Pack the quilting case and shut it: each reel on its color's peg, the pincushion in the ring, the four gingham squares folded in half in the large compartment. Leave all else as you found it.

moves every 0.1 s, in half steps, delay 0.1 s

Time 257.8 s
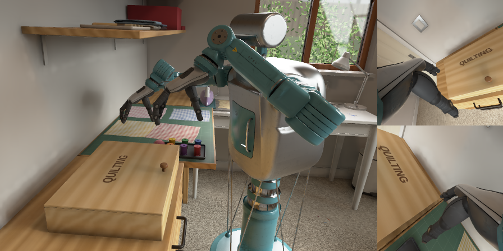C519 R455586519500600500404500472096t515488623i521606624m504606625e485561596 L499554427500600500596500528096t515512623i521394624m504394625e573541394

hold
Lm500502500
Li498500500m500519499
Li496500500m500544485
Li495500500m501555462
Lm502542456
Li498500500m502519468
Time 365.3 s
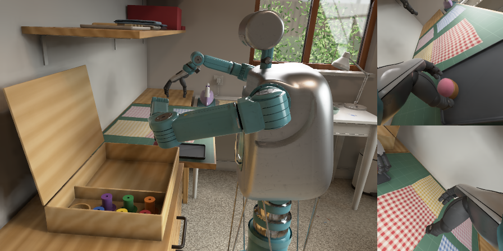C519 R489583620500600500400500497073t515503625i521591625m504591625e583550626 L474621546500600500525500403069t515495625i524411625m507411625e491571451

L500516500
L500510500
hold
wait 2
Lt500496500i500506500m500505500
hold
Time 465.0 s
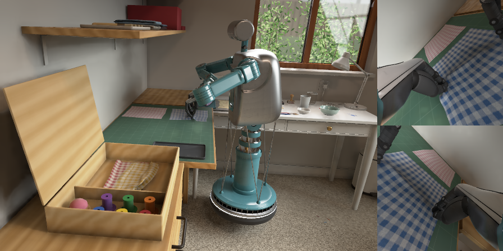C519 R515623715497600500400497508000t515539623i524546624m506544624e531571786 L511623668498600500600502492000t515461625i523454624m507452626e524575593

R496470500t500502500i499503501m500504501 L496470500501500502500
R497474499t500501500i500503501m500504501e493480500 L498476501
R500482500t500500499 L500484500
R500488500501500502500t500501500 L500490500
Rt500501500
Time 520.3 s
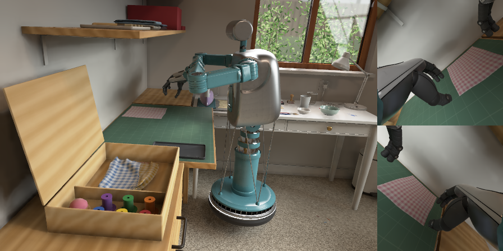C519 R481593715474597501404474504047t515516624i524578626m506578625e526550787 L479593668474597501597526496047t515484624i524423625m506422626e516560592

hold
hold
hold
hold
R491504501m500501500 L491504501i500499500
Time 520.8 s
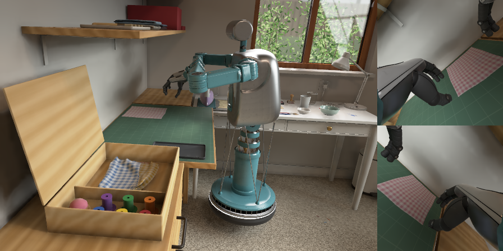C519 R482593716474597501404474504047t515516624i524578626m506578625e527550788 L480593669474597501597526496047t515484624i524423625m506422626e516560594

R484510500501500497500t500494500i500506500m500506500 L482510501501500497500t500506500i500493500m500494500
R473518502499500494500t500490500i500509500m500510500 L472518503499500494500t500510500i500490500m500490500
R463522503499500494500 L463522503499502494500
R454526504500502493500t500495500 L454526504500502493500t500505500
R450530502499502491500 L448528503499502491500
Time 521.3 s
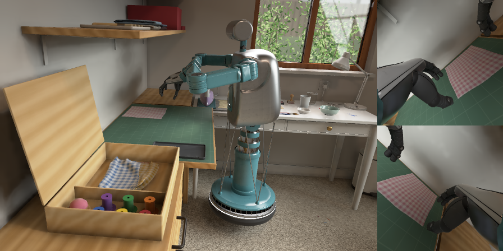C519 R476596717477597501403477504063t515508624i524586626m507586625e526552787 L474596669478597501597522495063t515492624i524414625m507414626e516561594

R449530500499502491500 L446530504499500491500
R448530503499500491500e491504484 L447530505499500491500e493502516
R448530503499500491500 L447528505500502493500e492500518
R449528504499502491500 L446528504500502493500
R448530503498502492500 L446530504499502491500
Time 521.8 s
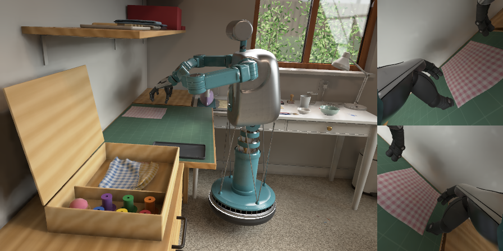C519 R463604718486599501401486505066t515506624i524587626m506588625e524554783 L460604671486599500599514494066t515494624i524413625m507412626e514562599

R448530503498502492500 L446530504499502491500
R448530503499500491500 L446530504500500493500
R448530503499500491500 L446530504500500493500
R451532503500502493500 L449530504500502493500
R454532504499502494500 L452532505500502493500
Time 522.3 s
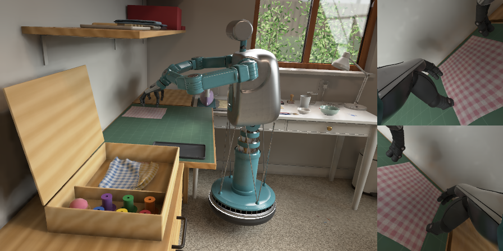C519 R449613718496600500400496507066t515506624i524587626m506588625e520557775 L446612672495600500600505493066t515494624i524413625m507412626e512564608

R464538502500500496500 L463538503501500495500
R475544501501500497500 L473542502500500496500
R487542501e494514478 L484542500
R496538500500500500500 L494540501e502512511
R498528501 L500530500
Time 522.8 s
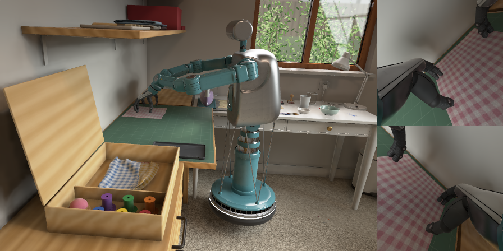C519 R441623719500600500400500507066t515506624i524587626m506588625e518562766 L437623673501600500600499492066t515494624i524413625m507412626e511568617

R500518500 L500516500
R500508500 L500508500
hold
hold
hold
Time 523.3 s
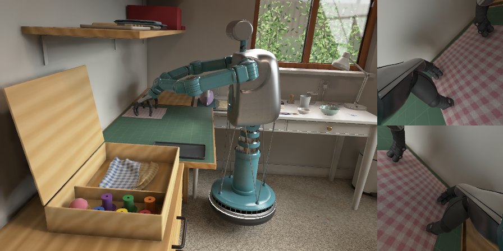C519 R440627719500600500400500507066t515506624i524587626m506588625e519564765 L437627673500600500600500492067t515494624i524413625m506412625e511569618

hold
L499502498
Lm500501500
hold
Rm500500501
hold
Rt500504500i500498500m500497501 Lt500497500i500503500m500503500
Rt500509500i500492500m500492500 Lt500491500i500508500m500508500
Rt500512500i500488500m500488500 L500502500t500488500i500512500m500512500
Rt500511500i500488500m500488500 Lt500488500i500512500m500512500
Rt500510500i500488500m500488500 Lt500490500i500512500m500512500
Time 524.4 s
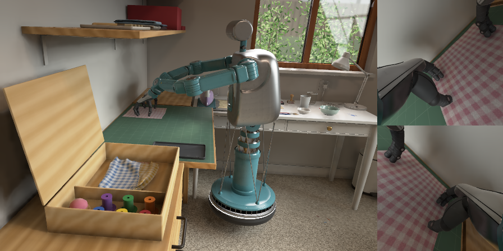C519 R440627719500600500400499507049t515514624i524578626m506580626e519564765 L437627673500600500600500492049t515485624i524422625m507420625e511569618

Rt500510500i500494500m500489500 Lt500491500i500505500m500510500
Ri500495500m500494500 Lt500498500i500506500m500505500
Rt500503500m500496500 Lt500497500m500504500
Li499502500
Rt500507498i499495499m500495498 L500504500t501492499i499504499m499505499
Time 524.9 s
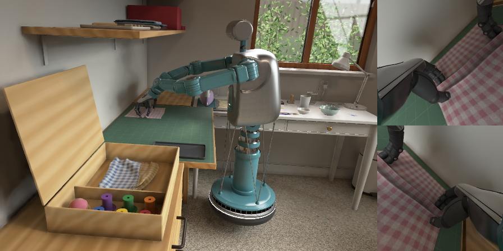C519 R440627719500600500400500507031t515523625i524568626m506569626e519564765 L437627673500600500600500492031t515477625i524431626m507431625e511569618

Rt501514497i499493499m500492498 Lt501485497i499508498m499507498
Rt501515496i499492498m500492497 Lt501485496i499509498m499508497
Rt501509498m500495499 Lt500491498m500505499
Rt500502500i500497499 Lt500499500i500502500m500502500
Rt499497501m500500501 Lt500504501m500499501
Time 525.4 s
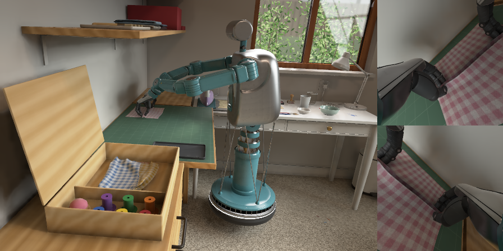C519 R440628719500600500400500507008t516537622i523560624m506560623e519564765 L437628673500600500600500492008t516463622i523439624m506440623e511569618

Rt499495502i500501501m500501501 Lt500505502
Rm500501501 Li500500501
Rt500497501 Lt499503501i500499501m501499501
Rt500498501
Lm500500501
Rt500498501m500500501 Lt500501500
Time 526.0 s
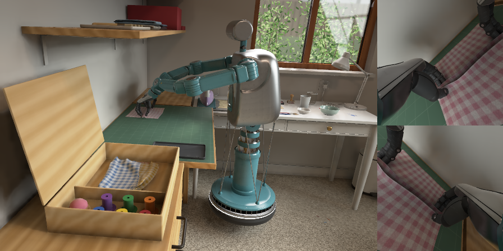C519 R441627719500600500400500507014t515532624i523561625m507561624e519564765 L437627673500600500600500492015t515468624i523439625m506439625e511569618

hold
L500502500
Rt500497500m500501500 Lt500502500m500499500
Rt500493501i501506501m500506501 Lt500506501i501494501m500494501
Rt500487501i501513501m500513501 Lt500512501i501487501m500487501
Rt500485500i500516500m500516500 Lt500514501i501484501m500485501
Rt500487500i500514500m500514500 Li500486500m500486500
Rt500490500i500510500m500510500 Li500489500m500489500
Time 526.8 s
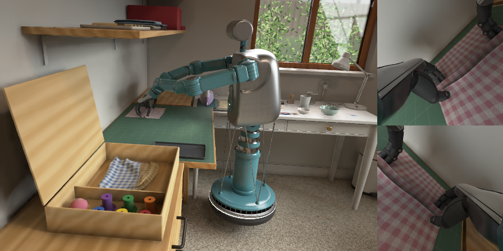C519 R441627719500600500400500507034t515522624i524571625m507571625e519564765 L437627673500600500600500492034t515479625i524429626m506429625e511569617

Rt500493500i500507500m500507500 Li500492500
Li500495500m500495500
hold
Rt500504500i500499500m499500500 Lm500499500
Rt500512499i500495500m500496500 Lt500499500i500497500m500497500
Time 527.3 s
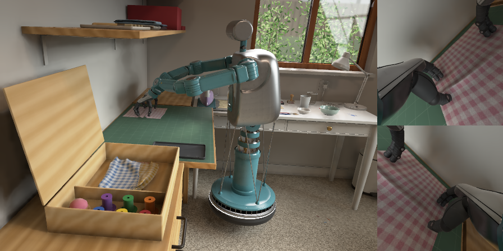C519 R441627719500600500400500507053t515513624i524581625m507581625e519564765 L437627673500600500600500492050t515484625i524419625m506419625e511569617

Rt501518498i500492500m500492499 Lt500493499i500502500m500502500
Rt501517498i500492500m500492499 Lt501487498i500506500m500506499
Ri499493499m500494499 Lt501483497i500509499m500509499
Rt500503500
Rt499498501i500496500m500498501 Lt500496500i500506500m500504500
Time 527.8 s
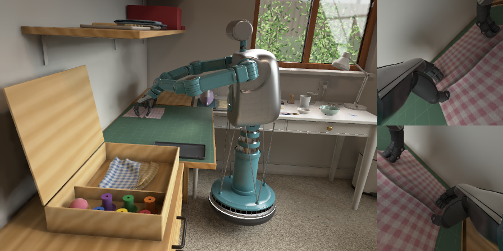C519 R440627719500600500400500507028t516531622i524574625m506573624e519564765 L437627673500600500600500492035t516473623i524421625m506423624e511569617

Rt499497501 Lt500501501
Rt499496501i500498501 Lt499503501
Ri500498500 Lt499503501
hold
Lt500503501m500500501
hold
Rt500499500i500499500
Rt500496500i500502500m500502500 Lt500504500i500499500m500498500
Rt500489501i500507501m500508501 Lt500510500i500495500m500494500
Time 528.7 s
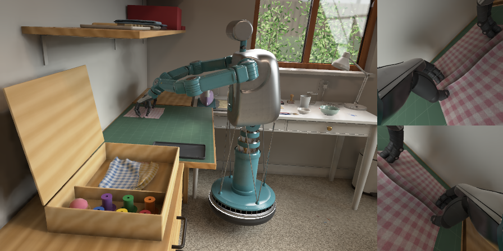C519 R440627719500600500400500507029t515527624i523572625m506571625e519564765 L437627673500600500600500492031t515473624i524426625m506427625e511569617

Rt500484501i500511501m500512501 Lt500515500i500492500m500490500
Rt500485500i500512500m500511500 Lt500514500i500491500m500491500
Rt500489500i501511500m500509500 Li500492500m500493500
Rt500496500i501508499m500507500 Li500494500m500495500
Ri501506499m500505500 Li500495500m500496500
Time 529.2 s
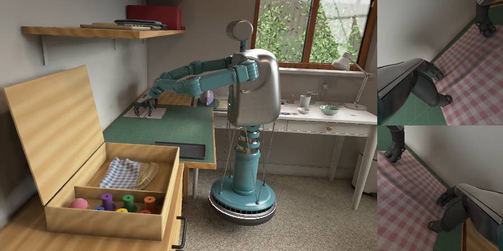C519 R441627719500600500400500507058t515510624i523582626m506583625e519564765 L437627673500600500600500492055t515488624i524418625m506418625e511569617

Rm500504500
Rt500501500i500499500
Li500499500m500499501
Rt500506500i499496501m500498500
Rt501511500i499494501m500495500 Li500501500
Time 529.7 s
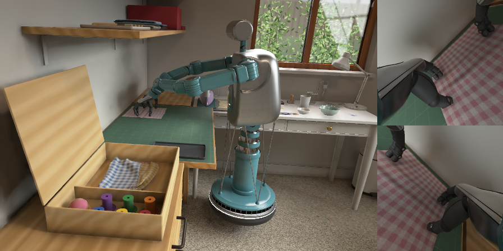C519 R441627719500600500400500507062t515509624i524586625m506586625e519564765 L437627673500600500600500492060t515490624i524414625m506415625e511569617

Rt501514499i499493500m500493500 Li500502500m500499501
Rt501510499
Rt500506499i500495499m500495499 Li500502500m500500501
R500504500i500495500m500496500 L500504500
hold
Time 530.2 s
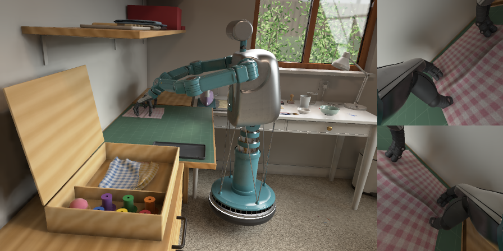C519 R440627719500600500400500507043t516521624i523580625m506579624e519564765 L437627673500600500600500492059t515490624i524416625m506416626e511569617

Rt500499500
R500502500t500501500i500496500m500498500 L500504500t500496500i500503500m500503500
R500496500t500506499i500494499m500496499 L500496500t500491500i500508500m500509499
R500488500t500512498i500491499m500493499 L500488500t500487500i500512500m500512499
R497480499t501513498i500492499m500493499 L498482501t500499500i500501500m500501499
R496480500t499496502i500500501m500500501 L497482502t500494500i500502500m500502500
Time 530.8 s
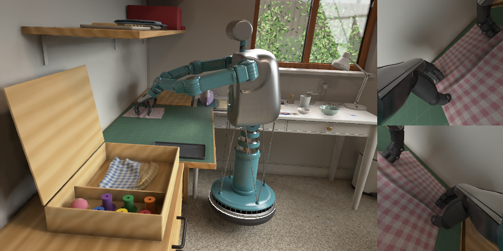C519 R440626719500600500400500507027t516529622i523571625m506571624e518563766 L437626673500600500600500492040t515481624i524426625m506425625e511569617

R494486501t499497502i500498501m500498501 L494486501t500499500i500504500m500504500
R491492501i500498501m500498501 L491492501t500497500i500505500m500504500
R490496499i500495500 L490496499t500497500i500504500m500504500
R490498499t500499500i500498500 L490498499t500494500
R489498502t501506499i500497499m500498499 L491498501t500499500
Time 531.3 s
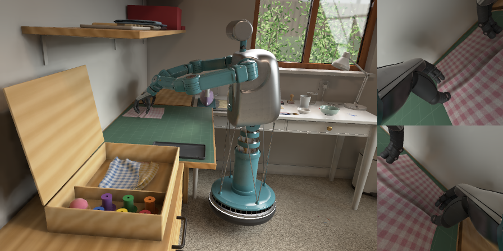C519 R438623719500600500400500507025t515528624i524567625m506568625e518562765 L435623673500600500600500492035t515478624i524429625m506428625e510567618

Rt500501500i500498500m500497500 L494498501t500498500i500502500m500502500
Rt500504500i500498500m500499500 Lt500501500i501500500m500501500
Rt500497501i500501501m500501501 Lt500501500i500499500
R500500500t500498500i501500500m500499500 Li500499500
R498502501t500498500 L500502500
R497504499i500499500m500499500 L497504499
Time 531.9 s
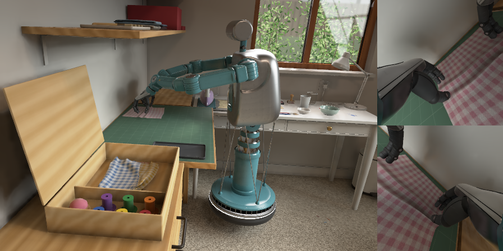C519 R437623719500600500400500507022t515529624i524566626m506566625e518562764 L434623673500600500600500492032t515477624i524429625m506430625e510567619

R495506499 L495508499
R493508500 L493510500
R494512501 L493512500
R494514501 L494514501
R496514500 L497514502
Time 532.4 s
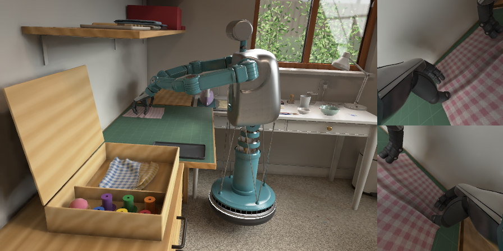C519 R436625719500600500400500507021t515529624i524565626m506565625e518563762 L432625673500600500600500492033t515477624i524429625m506430625e510568621

R497512499 L500514500
R500510500 L499510498
R500506500 L499506498
R500504500 L500506500
hold
hold
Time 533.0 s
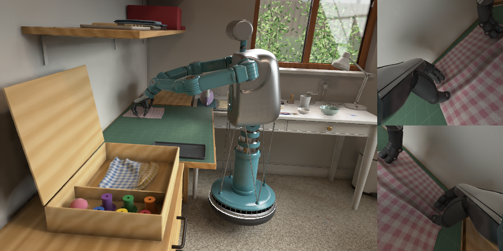C519 R435627719500600500400500507021t515529624i524565626m506565625e518564761 L432627673500600500600500492032t515477624i524430625m506430625e511569622

Rt500503500i500495500m500497500 Lt500496500i500503500m500503500
Rt500504500i500494500m500496500 Lt500495500i500504500m500504500
Rm500495500 Lm500504500
Rt500504500i500493499m500495500 Lt500495500i500505500m500504500
Rt500503500i500493499m500495500 Lt500494500i500505500m500504500
Rt500503500m500495500 Li500505500m500504500
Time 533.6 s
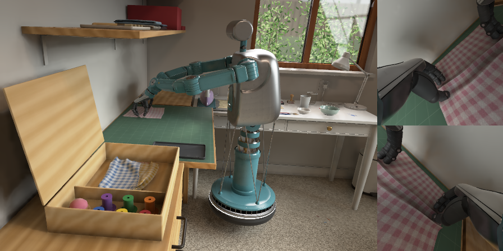C519 R435627719500600500400500507011t515533624i524558626m506560625e518564761 L432627673500600500600500492026t515475625i524434625m506435625e511569622

Rt500504500i500495500m500495500 Lt500493499i500505500m500504500
Ri500495500m500495500 Lt500492499i500505500m500504500
Rt500504500i500495500m500495500 Li500505500m500504500
Rt500504500i500494499m500495500 Lt500494500i500506500m500504500
Rt499505500i499494499m500495500 L502506499t500496500i500506500m500504500
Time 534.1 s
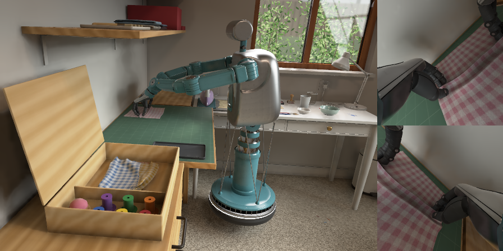C519 R435627720500600500400500507000t516537625i524552626m506553626e518564761 L432627673500600500600500492012t515468624i524441626m506441625e511569623

Rt500506500m500494500 Lt500496500i499507499m500505500
Rt500507498m500496498 Lt500495500i499508499m500505500
Rt501515495i497492497m499493496 Lt500495500i499507499m500505500
Rt502522492i497490496m499490494 Lt500495500i500506499m500505500
Lt500495500i500506499m500505500
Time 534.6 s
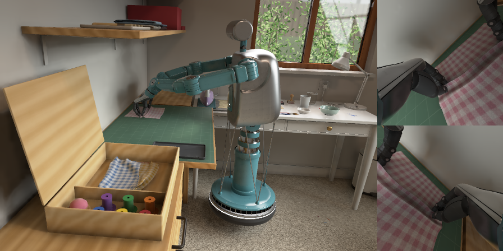C519 R435627719500600500400500507000t515536625i524548625m507550626e518564761 L432627673500600500600500492000t515462625i524448626m506448626e511569622

Lt500498499i500501499m500506499
Ri496492497 Lt500492498i498505499m500504498
Lt501484495i497507497m499507496
Lt502478493i497510496m499509495
Li497510496
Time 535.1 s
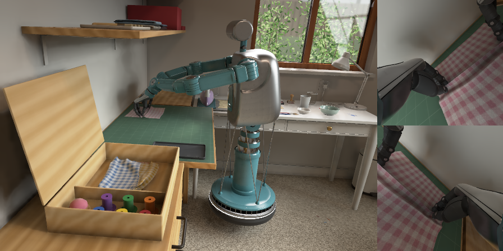C519 R436627719500600500400500507000t515537625i525547625m509550626e518564761 L432627673500600500600500492000t515462625i525449626m507449626e511569622

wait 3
R500502500 L501502502
R500496500 L501498502
R500488500 L501490502
R503480501 L503482501501500502500
R503476501499500503500 L504476500
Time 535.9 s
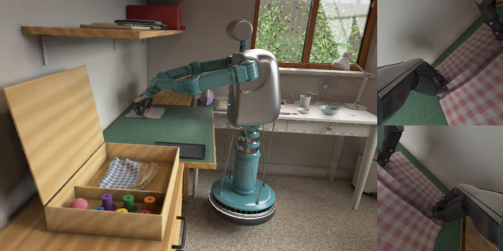C519 R436626719500600500400500507000t515537625i525547625m509550626e518564761 L432626673500600500600500492000t516461625i525449626m508448627e510569622

R503474501 L504474500
R503474501 L503472501
R503474498 L502474499
R502478499500500500500 L503478501501500502500
R500482500 L502482499
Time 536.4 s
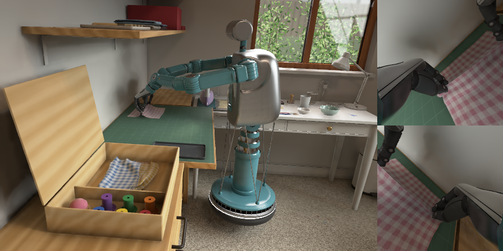C519 R437619719499600500400499507000t515537625i525547625m509550626e518561764 L433619673499600500600501492000t516461625i525449626m508448627e510566619

R502486499 L500488500
R502492499501500502500 L500492500
hold
R501500502
hold
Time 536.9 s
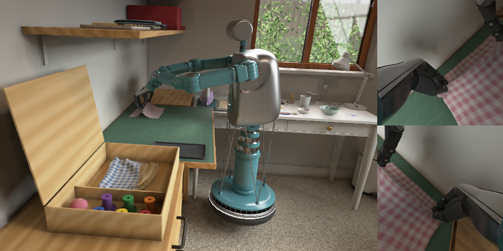C519 R437616719498600500400498507000t515537625i525547625m509550626e518559765 L433616673498600501600502492000t516461625i525449626m508448627e510565618

R500500500
hold
hold
hold
hold
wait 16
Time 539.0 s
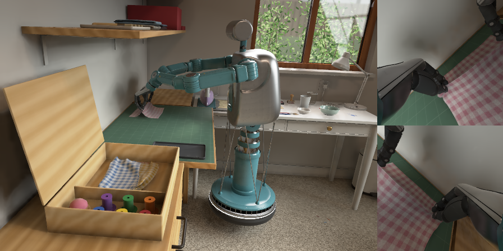C519 R437616719498600500400498507000t514537625i525547625m509550626e518559765 L433616673498600501600502492000t516461625i525449626m508448627e510565618

hold
hold
hold
hold
hold
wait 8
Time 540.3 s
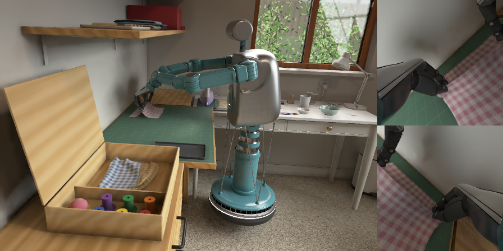C519 R437616719498600500400498507000t514537625i525547625m509550626e518559765 L433616673498600501600502492000t516461625i525449626m508448627e510565618

hold
hold
hold
hold
hold
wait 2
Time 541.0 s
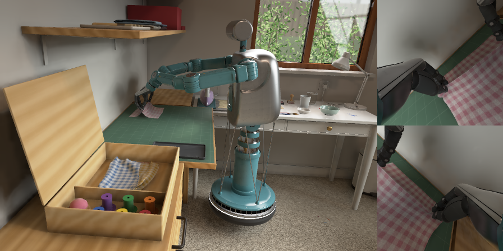C519 R437616719498600500400498507000t514537625i525547625m509550626e518559765 L433616673498600501600502492000t516461625i525449626m508448627e510565618

hold
hold
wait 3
R500492500 L503494501
R503484501 L504484500499498503500
R506474499499500503500e500482512 L506474499
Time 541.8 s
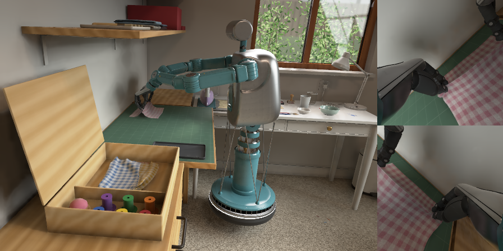C519 R437615719498600500400498507000t514537625i525547625m509551626e518559765 L434615673498600500600502493000t516461625i525449626m508448627e510565618

R509466499499498503500 L509466499499500503500
R510458501500498504500 L512458500499500503500e498476485
R512456500 L513456499500498504500
R513456499500500504500 L516456500
R516458500500500504500 L518458499500500504500
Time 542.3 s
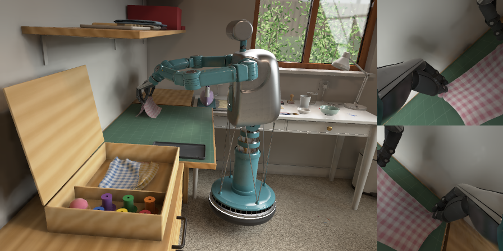C519 R439605719495600500400495506000t514537625i525547625m509551626e518554769 L436605673494600500600506494000t516461625i525449626m508448627e510560614

R521458499500500504500 L521460499500500504500
R525460499500500504500 L525460499500500504500
R528464497500500504500 L530462499500500504500
R530464499500500504500 L531466498500500504500
R534466499500498504500e508478521 L533466497500500504500
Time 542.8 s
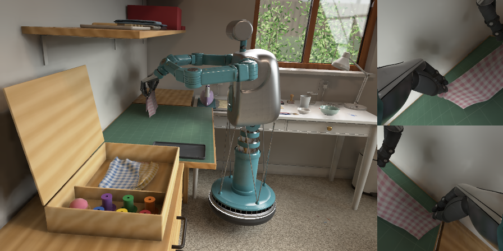C519 R446594718490599500401490506000t514537625i525547625m509550626e520550775 L443595672490599501599510494000t516461625i525449626m508448627e510557608

R535468500500500504500 L534466499500500504500
R537468499500500504500 L535468500500500504500e505482481
R536468498500500504500 L537470499500500504500
R536470498500500504500 L537470497500500504500
R538472498500500504500 L536470498500500504500
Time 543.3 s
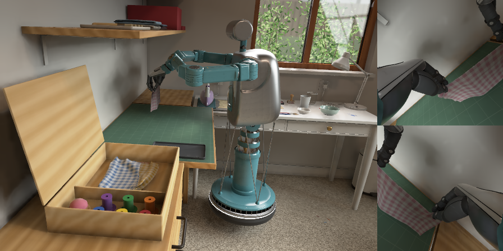C519 R455585718484599501401484506000t514537625i525547625m509550626e522545780 L452586672485599501599515494000t516461625i525449626m508448627e512553603

R538472498500500504500 L537470499500500504500
R538472498500500504500 L539472500499500503500
R540472497500500504500 L540474497499500503500
R540474497502500503500 L540474497499500505500
R541476499502500503500e507478508 L541474499
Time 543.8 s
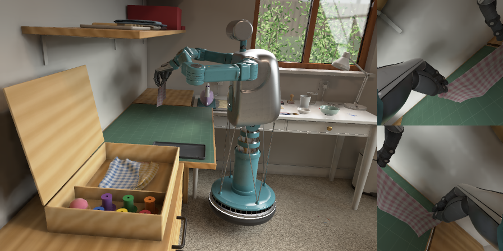C519 R466578717480598501402479506000t514537625i525547624m509550626e525542784 L463578671480598501598520494000t516461625i525449626m508448627e513551599

R541476499500500504500 L543476498500500504500e503482494
R541476499500500504500 L543476498500500504500
R540476497 L540476497500500504500
R536478498499500503500 L534480499
R528482497 L528484500499500503500
